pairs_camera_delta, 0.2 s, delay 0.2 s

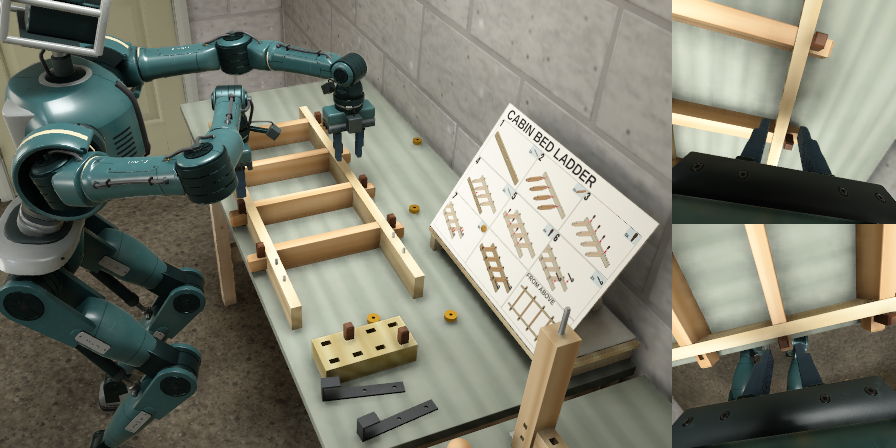R -211 -80 1521, 0 80 60, 34 57 -75, 31. L 29 -165 1629, 0 80 60, 94 -21 27, 39. Base. Camera 964, 0 -80 -60

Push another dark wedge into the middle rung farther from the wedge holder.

R: position x=+13 y=+10 z=-17 | L: position x=+0 y=+1 z=+1 | base forward=+0 left=+0 turn_left=+0.0
